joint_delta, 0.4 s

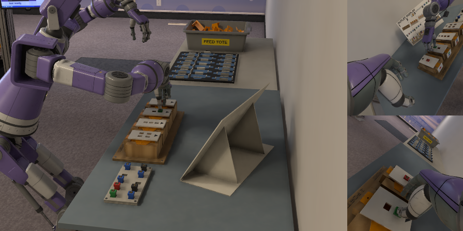R joints 107 29 -88 94 90 -51 -15, 512 33 102, 0 1 -100, 23 97 1, 27, tips 15 26 124, 23 68 125, 6 68 125, -10 40 66. L joints 87 87 -29 108 109 -83 -16, 425 358 317, 0 0 -100, -77 64 0, 48, tips 15 -15 125, 24 -78 125, 6 -79 125, -10 -40 67. Torso joints 404. Base. Camera 441 -1828 843, 6 92 -39, 100 -7 0

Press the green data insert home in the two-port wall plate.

R496504500502498502496501t500500500i500500500m500500500r500500500 L500498500499499499500501t500500500i500500500r500500500 B500500500
